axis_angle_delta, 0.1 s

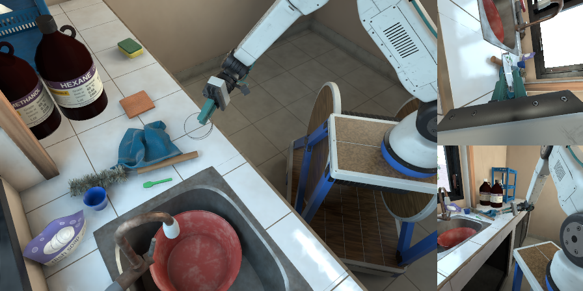R 260 -663 884, 90 -32 -30, 26 -15 95, 14. Camera 866 -503 1555, -60 -11 -79, -19 98 1

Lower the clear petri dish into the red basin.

position: 5.7 0.6 0.6; rotation: 0.30 0.71 0.64 7.0; gripper: 1.1
